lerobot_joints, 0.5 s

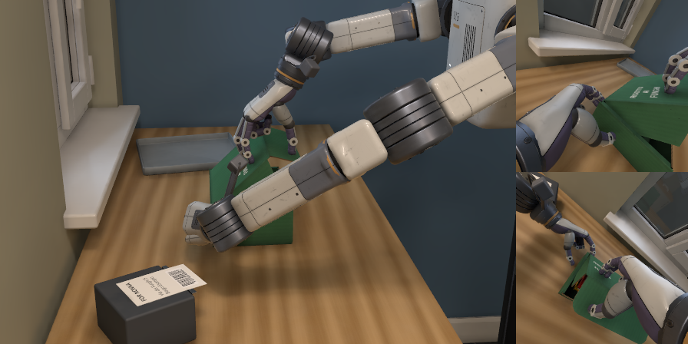R joints 77 11 -78 99 50 -97 80, 515 62 172, -16 0 -99, 99 2 -16, 66, tips 15 6 125, 24 87 125, 7 88 125, -10 41 66, -22 39 59. L joints 77 34 -118 55 7 51 134, 608 122 54, -44 -73 -53, -86 51 0, 64, tips 15 -7 125, 24 -87 125, 6 -86 125, -10 -41 66, -21 -39 59. Torso joints 740. Base. Camera 620 1270 579, -6 -94 -35, -100 7 0
{"right_j1.pos": 76.6, "right_j2.pos": 10.5, "right_j3.pos": -78.5, "right_j4.pos": 98.7, "right_j5.pos": 50.0, "right_j6.pos": -96.9, "right_j7.pos": 80.1, "right_grip.pos": 69, "right_thumb_x.pos": 15.0, "right_thumb_y.pos": 6.4, "right_thumb_z.pos": 124.7, "right_index_x.pos": 23.6, "right_index_y.pos": 87.0, "right_index_z.pos": 125.4, "right_middle_x.pos": 6.7, "right_middle_y.pos": 87.7, "right_middle_z.pos": 125.1, "right_ring_x.pos": -10.1, "right_ring_y.pos": 40.7, "right_ring_z.pos": 65.9, "right_little_x.pos": -21.6, "right_little_y.pos": 39.1, "right_little_z.pos": 59.4, "left_j1.pos": 77.2, "left_j2.pos": 33.6, "left_j3.pos": -118.4, "left_j4.pos": 55.3, "left_j5.pos": 6.6, "left_j6.pos": 51.0, "left_j7.pos": 133.5, "left_grip.pos": 67, "left_thumb_x.pos": 14.9, "left_thumb_y.pos": -7.1, "left_thumb_z.pos": 124.5, "left_index_x.pos": 23.6, "left_index_y.pos": -87.1, "left_index_z.pos": 124.9, "left_middle_x.pos": 6.5, "left_middle_y.pos": -86.1, "left_middle_z.pos": 125.1, "left_ring_x.pos": -10.1, "left_ring_y.pos": -40.6, "left_ring_z.pos": 65.5, "left_little_x.pos": -21.3, "left_little_y.pos": -39.5, "left_little_z.pos": 59.1, "t1.pos": 739.7, "forward.pos": 0.0, "left.pos": 0.0, "turn_left.pos": 0.0}

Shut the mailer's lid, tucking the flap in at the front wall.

{"right_j1.pos": 75.2, "right_j2.pos": 12.3, "right_j3.pos": -83.6, "right_j4.pos": 101.3, "right_j5.pos": 40.6, "right_j6.pos": -93.1, "right_j7.pos": 84.4, "right_grip.pos": 68, "right_thumb_x.pos": 15.0, "right_thumb_y.pos": 7.4, "right_thumb_z.pos": 123.7, "right_index_x.pos": 23.5, "right_index_y.pos": 87.0, "right_index_z.pos": 125.5, "right_middle_x.pos": 6.7, "right_middle_y.pos": 87.9, "right_middle_z.pos": 125.1, "right_ring_x.pos": -10.1, "right_ring_y.pos": 40.6, "right_ring_z.pos": 65.7, "right_little_x.pos": -21.3, "right_little_y.pos": 39.1, "right_little_z.pos": 59.5, "left_j1.pos": 77.1, "left_j2.pos": 33.3, "left_j3.pos": -118.4, "left_j4.pos": 54.9, "left_j5.pos": 6.6, "left_j6.pos": 51.2, "left_j7.pos": 133.5, "left_grip.pos": 66, "left_thumb_x.pos": 15.0, "left_thumb_y.pos": -7.5, "left_thumb_z.pos": 124.3, "left_index_x.pos": 23.6, "left_index_y.pos": -86.1, "left_index_z.pos": 125.9, "left_middle_x.pos": 6.5, "left_middle_y.pos": -86.2, "left_middle_z.pos": 125.1, "left_ring_x.pos": -10.1, "left_ring_y.pos": -40.6, "left_ring_z.pos": 65.3, "left_little_x.pos": -21.6, "left_little_y.pos": -39.5, "left_little_z.pos": 58.3, "t1.pos": 740.3, "forward.pos": 0.0, "left.pos": 0.0, "turn_left.pos": 0.0}
